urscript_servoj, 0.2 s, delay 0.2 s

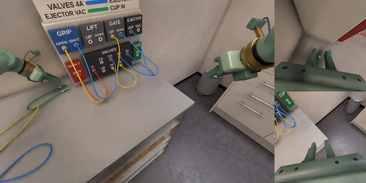R joints 107 68 -77 131 105 -101 89, 497 -266 1050, 57 6 -82, 10 -99 0, 28. L joints 84 50 -70 44 130 -78 -39, 670 447 879, 41 -41 -82, -71 -71 0, 28. Torso joints 255. Base. Head 0 46. Camera 182 0 1290, 69 0 -72, 0 -100 0
servoj([1.8700, 1.1816, -1.3466, 2.2831, 1.8408, -1.7547, 1.5473]) # right
rq_move(189) # right
servoj([1.4584, 0.8727, -1.2172, 0.7595, 2.2677, -1.3672, -0.6730]) # left
rq_move(191) # left
set_torso([0.255])
set_base([0.000, 0.000, 0.0000])
set_head([-0.0004, 0.8027])

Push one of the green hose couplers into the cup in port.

servoj([1.3632, 0.8415, -1.1518, 0.6900, 2.3164, -1.3231, -0.8339]) # left
set_base([0.000, 0.000, 0.0001])
set_head([-0.0005, 0.8010])
